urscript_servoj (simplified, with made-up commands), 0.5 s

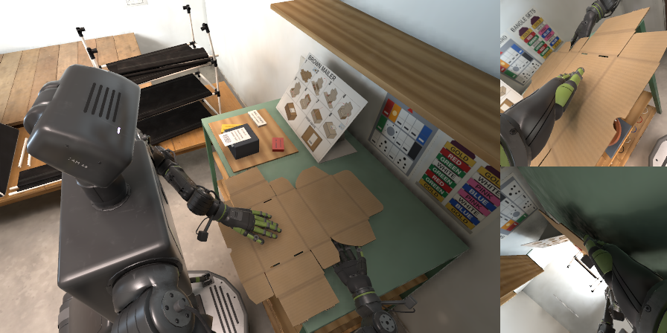R joints 36 36 -45 61 148 -67 66, 539 -137 883, 7 80 60, 24 57 -79, 29, tips 56 103 74, 26 141 100, 5 154 102, -17 145 97, -40 121 88. L joints 12 38 -65 136 -10 -68 50, 305 40 765, 19 -12 -97, -86 46 -23, 28, tips 56 -104 74, 26 -141 100, 4 -153 101, -17 -142 102, -40 -123 85. Torso joints 377. Base. Camera 139 -376 1611, 26 62 -74, 92 -40 -1
right: servoj([0.6338, 0.6329, -0.7828, 1.0673, 2.5746, -1.1653, 1.1489])
right: rq_move(178)
right: set_thumb([0.056, 0.103, 0.074])
right: set_index([0.026, 0.141, 0.100])
right: set_middle([0.005, 0.154, 0.102])
right: set_ring([-0.017, 0.145, 0.097])
right: set_little([-0.040, 0.121, 0.088])
left: servoj([0.2083, 0.6707, -1.1416, 2.3736, -0.1716, -1.1886, 0.8763])
left: rq_move(180)
left: set_thumb([0.056, -0.104, 0.074])
left: set_index([0.026, -0.141, 0.100])
left: set_middle([0.004, -0.153, 0.101])
left: set_ring([-0.017, -0.142, 0.102])
left: set_little([-0.040, -0.123, 0.085])
set_torso([0.377])
set_base([0.000, 0.000, 0.0000])

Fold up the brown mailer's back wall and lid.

right: servoj([0.6355, 0.6312, -0.7828, 1.0634, 2.5747, -1.1672, 1.1483])
right: rq_move(180)
right: set_thumb([0.054, 0.104, 0.074])
right: set_index([0.027, 0.143, 0.097])
right: set_little([-0.040, 0.123, 0.085])
left: servoj([0.1431, 0.6386, -1.1573, 2.2557, -0.2878, -1.1002, 0.9294])
left: rq_move(181)
left: set_index([0.027, -0.143, 0.096])
left: set_middle([0.005, -0.154, 0.102])
left: set_ring([-0.018, -0.145, 0.097])
set_base([0.000, 0.000, 0.0001])
